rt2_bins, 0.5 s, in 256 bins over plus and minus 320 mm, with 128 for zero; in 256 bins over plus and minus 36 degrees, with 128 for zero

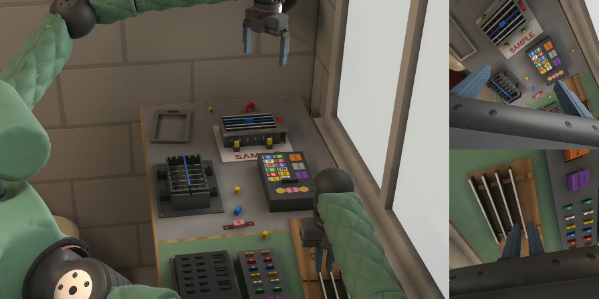R 565 -425 94, 0 1 -100, -70 71 1, 13. L 915 30 341, 0 0 -100, 0 -100 0, 110. Base. Camera -451 -1016 1127, 64 55 -54, 66 -75 1

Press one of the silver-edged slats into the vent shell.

0 128 125 116 127 128 127 225 128 128 128 128 128 128 0 128 128 128
